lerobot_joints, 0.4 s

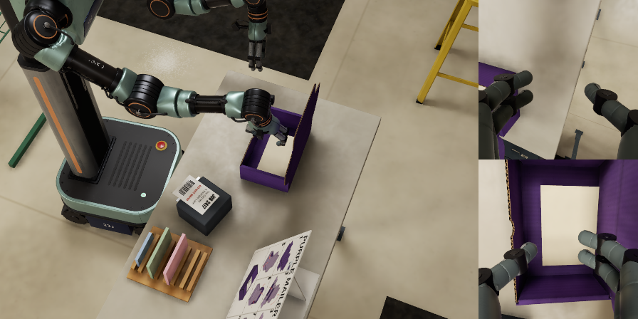R joints 47 -1 58 12 -98 6, 666 -172 119, 11 23 -97, 99 -5 10, 44, tips 0 -32 145, 12 29 147, -12 29 147. L joints 27 -9 87 11 -107 -84, 569 109 108, 10 -32 -94, 4 95 -32, 56, tips 0 37 146, 12 -35 147, -12 -35 147. Torso joints 763. Base. Camera 886 -1204 1767, -15 49 -86, 97 24 -3
{"right_j1.pos": 46.9, "right_j2.pos": -1.3, "right_j3.pos": 58.0, "right_j4.pos": 12.4, "right_j5.pos": -97.8, "right_j6.pos": 5.6, "right_grip.pos": 35, "right_thumb_x.pos": 0.0, "right_thumb_y.pos": -31.6, "right_thumb_z.pos": 145.3, "right_index_x.pos": 11.5, "right_index_y.pos": 29.2, "right_index_z.pos": 146.7, "right_middle_x.pos": -11.5, "right_middle_y.pos": 29.4, "right_middle_z.pos": 146.6, "left_j1.pos": 27.5, "left_j2.pos": -8.6, "left_j3.pos": 87.3, "left_j4.pos": 11.0, "left_j5.pos": -107.3, "left_j6.pos": -83.7, "left_grip.pos": 44, "left_thumb_x.pos": 0.0, "left_thumb_y.pos": 37.5, "left_thumb_z.pos": 145.8, "left_index_x.pos": 11.5, "left_index_y.pos": -35.2, "left_index_z.pos": 146.8, "left_middle_x.pos": -11.5, "left_middle_y.pos": -35.4, "left_middle_z.pos": 146.6, "t1.pos": 763.1, "forward.pos": 0.0, "left.pos": 0.0, "turn_left.pos": 0.0}

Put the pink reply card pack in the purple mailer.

{"right_j1.pos": 41.4, "right_j2.pos": 9.8, "right_j3.pos": 69.2, "right_j4.pos": 22.0, "right_j5.pos": -105.4, "right_j6.pos": 4.0, "right_grip.pos": 34, "right_thumb_x.pos": 0.0, "right_thumb_y.pos": -30.9, "right_thumb_z.pos": 145.4, "right_index_x.pos": 11.5, "right_index_y.pos": 29.3, "right_index_z.pos": 146.7, "right_middle_x.pos": -11.5, "right_middle_y.pos": 28.7, "right_middle_z.pos": 146.3, "left_j1.pos": 27.5, "left_j2.pos": -8.6, "left_j3.pos": 87.3, "left_j4.pos": 11.0, "left_j5.pos": -107.3, "left_j6.pos": -83.7, "left_grip.pos": 44, "left_thumb_x.pos": 0.0, "left_thumb_y.pos": 37.5, "left_thumb_z.pos": 145.7, "left_index_x.pos": 11.5, "left_index_y.pos": -35.5, "left_index_z.pos": 146.8, "left_middle_x.pos": -11.5, "left_middle_y.pos": -35.0, "left_middle_z.pos": 146.7, "t1.pos": 763.0, "forward.pos": 0.0, "left.pos": 0.1, "turn_left.pos": 0.0}
